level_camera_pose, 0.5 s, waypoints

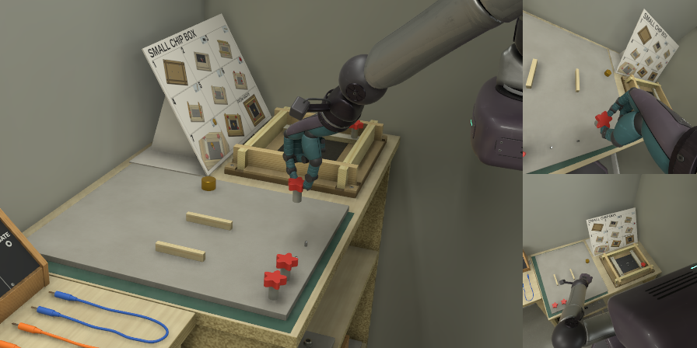R 90 505 1111, 0 100 0, -58 0 81, 10, tips 15 29 124, 15 64 125, 7 44 65, -9 41 57, -21 40 52. Base. Camera 630, 2 41 91, 100 -4 0
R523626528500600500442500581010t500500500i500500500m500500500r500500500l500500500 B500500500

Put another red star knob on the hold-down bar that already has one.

R523626565500600500438500579000t501512497i502487497m500501498r499501499l500501499
